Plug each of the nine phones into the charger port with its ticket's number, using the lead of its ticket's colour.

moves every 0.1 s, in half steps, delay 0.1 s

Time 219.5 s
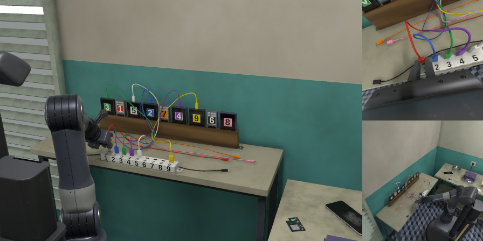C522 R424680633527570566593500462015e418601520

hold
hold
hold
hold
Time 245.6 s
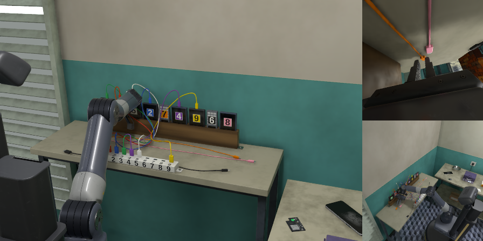C522 R405687685431571518474500403020e430630593

hold
hold
R495498499
R485500502502502499500
R471502506502504499500
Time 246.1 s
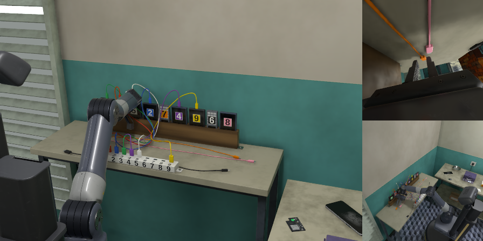C522 R405687685432571518474500403023e430630593

R459504509500504500500
R460508508500504500500
R474512504
R487514498500502500500
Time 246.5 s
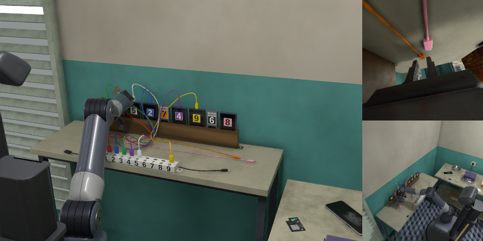C522 R397689687432571521471500404023e426630594

R497514499
R501510497
R501504497
hold
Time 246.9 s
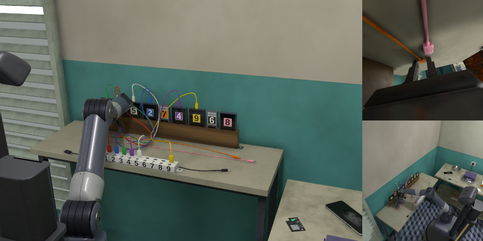C522 R396692688433571521470500404023e425630594

R502498499500500500477
hold
hold
hold
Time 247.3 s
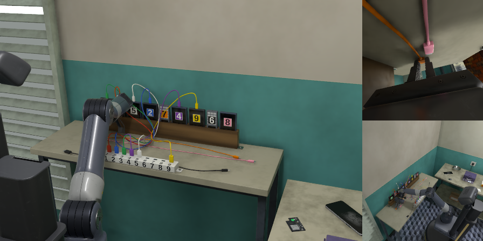C522 R396692688433571521470500404015e425630594

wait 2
R501486497
R501468497
R499442498
R499418498502498499500
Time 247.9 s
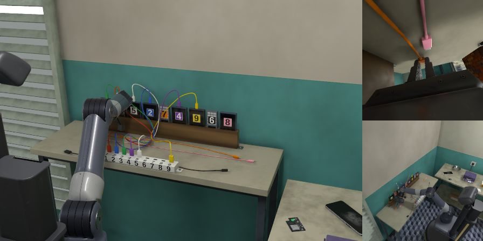C522 R396688688433571521470500404015e425630594

R501402497503498498500
R501392497505498497500
R502392496507498496500
R504394495510496494500
